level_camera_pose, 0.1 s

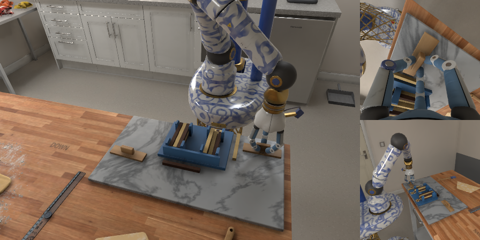R 250 584 586, 0 100 0, -31 0 -95, 20, tips 0 -19 147, 15 9 147, -15 9 147. Base. Camera 625, -2 63 78, 100 3 0
R562646396500600500469500405020t500500500i500500500m500500500 B500500500

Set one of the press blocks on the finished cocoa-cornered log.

R562643396500600500470500405002t500508497i494496496m506496496
